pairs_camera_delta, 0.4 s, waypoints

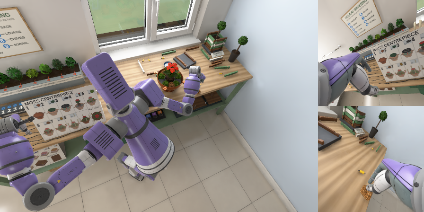R 324 -200 1400, -11 54 83, 87 -35 34, 0, tips 15 37 124, 16 55 126, 7 44 75, -10 40 66. L -668 111 824, -9 54 84, 71 63 -32, 33, tips 15 -14 124, 15 -80 125, 7 -44 74, -10 -40 66. Base. Camera 1947, 9 -53 -84

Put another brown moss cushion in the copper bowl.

R: position x=+11 y=+12 z=-4 rotation rx=-0.2 ry=+0.0 rz=+0.5 grip=+9 thumb thumb_x=+0 thumb_y=-10 thumb_z=+0 index index_x=-1 index_y=+12 index_z=+0 middle middle_x=+0 middle_y=+0 middle_z=+0 ring ring_x=+0 ring_y=+0 ring_z=-1 | L: position x=+0 y=+0 z=+0 rotation rx=+0.2 ry=+0.0 rz=+0.1 grip=+1 index index_x=+0 index_y=+0 index_z=+0 middle middle_x=+0 middle_y=+0 middle_z=-1 ring ring_x=+0 ring_y=+0 ring_z=-1 | base forward=+0 left=-1 turn_left=+0.0
